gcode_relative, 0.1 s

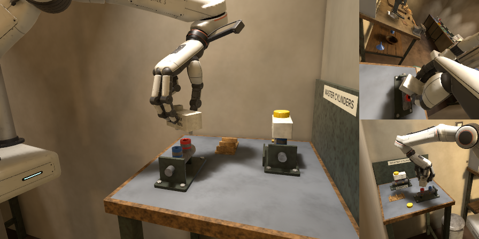R 497 355 164, 1 0 -100, -44 -90 -1, 43, tips 22 32 176, 34 96 178, 9 96 178, -14 61 79, -31 59 72. Base. Camera 795 -132 277, -52 83 -22, 85 52 -6

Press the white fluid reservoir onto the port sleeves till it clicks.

G91 G1 X-0.4 Y-2.1 Z-0.8 A-0.1 B0.0 C-7.1 S28.0
